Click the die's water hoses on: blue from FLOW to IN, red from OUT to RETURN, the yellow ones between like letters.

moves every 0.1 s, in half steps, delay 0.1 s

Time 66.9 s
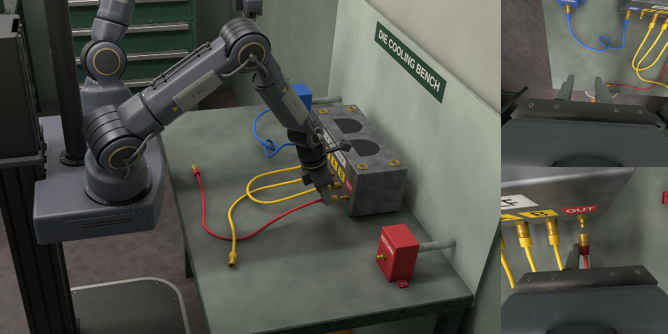C534 R559745582533594508524500403018e500626555 L503673682500600500525500403039e427598669

R517498505
R515498504
R518498503
R518498503
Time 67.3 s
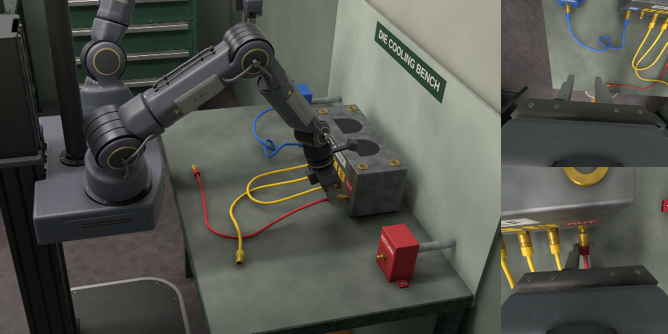C534 R563745583533594508524500403018e502628554 L503673682500600500525500403039e427598669

R523496506
R529496507
R535496508
R537494508
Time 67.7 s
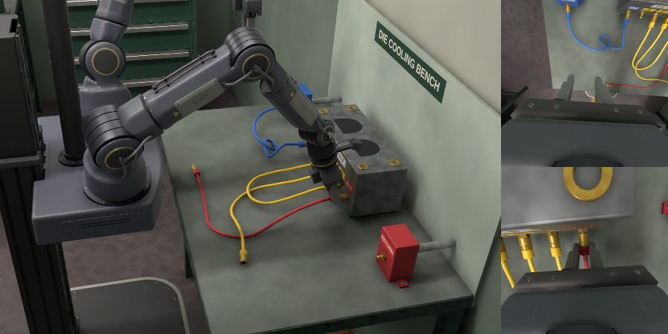C534 R564745583530595507524500403018e503630553 L503672682500600500525500403039e427598669

R533494507
hold
R524496504
R514496502
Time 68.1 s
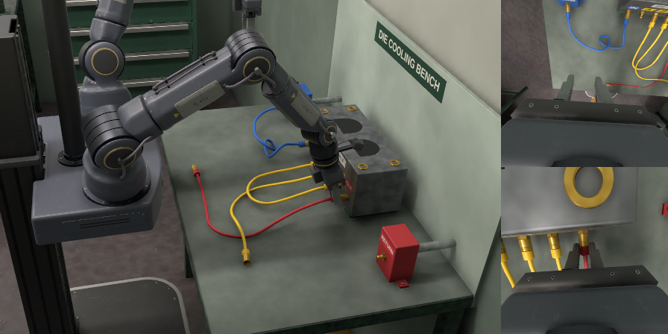C534 R564745583530595507524500403018e503630552 L503672682500600500525500403039e427598669

R502498500
R494498497
R492498497
hold
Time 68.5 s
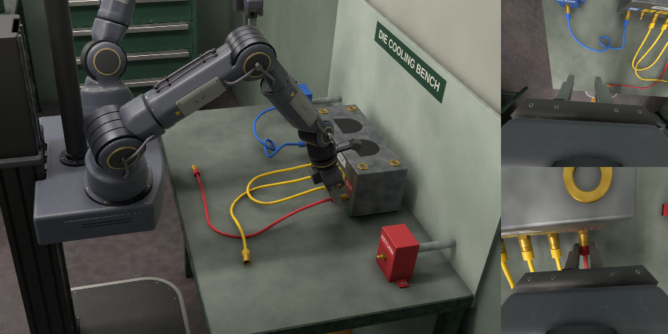C534 R564745583533594508524500403018e502628554 L503673682500600500525500403039e427598669

hold
hold
R498498500
R502498500500500500518
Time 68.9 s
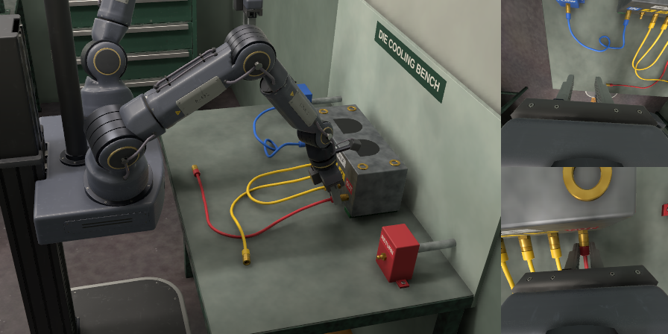C534 R564745583533594508524500403018e502629554 L503673682500600500525500403039e427598669

hold
hold
hold
hold
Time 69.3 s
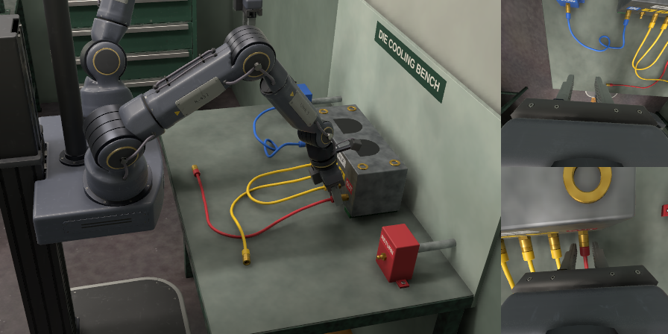C534 R565745583533594509524500403036e502629554 L503673682500600500525500403039e427598669

hold
R498496500
R494486497
R488472496
R483462493500502500500
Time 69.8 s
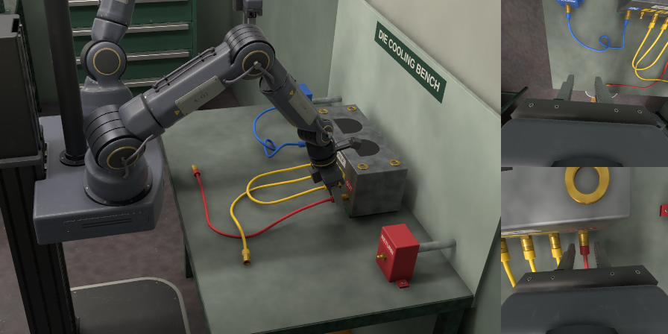C534 R563741583533594508524500403036e501626553 L503673682500600500525500403039e427598669

R476456488500508500500
R458466473500526500500
R438478456500544500500
R425492439500562500500
